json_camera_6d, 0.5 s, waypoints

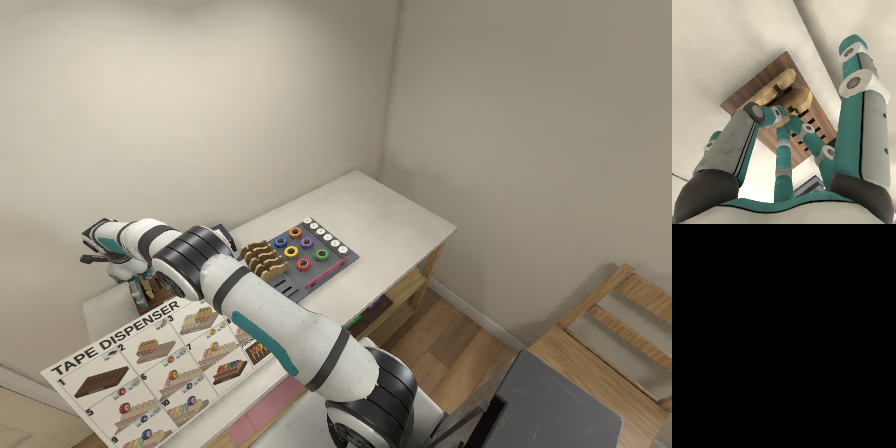R -628 170 874, -22 56 80, 73 -44 52, 5, tips 0 -11 146, 91 -30 145, 6 8 146, -6 8 146, -89 -29 145. Base. Camera 1599, 0 -74 -68
{"arm": {"position": [-0.628, 0.170, 0.874], "rotation": [-0.641, -0.702, 0.312, 0.734, -0.441, 0.516], "gripper": 0.005, "thumb": [0.000, -0.011, 0.146], "index": [0.091, -0.030, 0.145], "middle": [0.006, 0.008, 0.146], "ring": [-0.006, 0.008, 0.146], "little": [-0.089, -0.029, 0.145]}, "base": [0.000, 0.000, 0.000]}

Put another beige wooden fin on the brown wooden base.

{"arm": {"position": [-0.628, 0.181, 0.882], "rotation": [-0.639, -0.704, 0.309, 0.734, -0.439, 0.518], "gripper": 0.011, "thumb": [0.000, 0.014, 0.129], "index": [0.091, -0.030, 0.145], "middle": [-0.004, -0.009, 0.133], "ring": [0.005, -0.016, 0.128], "little": [-0.089, -0.029, 0.145]}, "base": [0.000, 0.000, -0.001]}
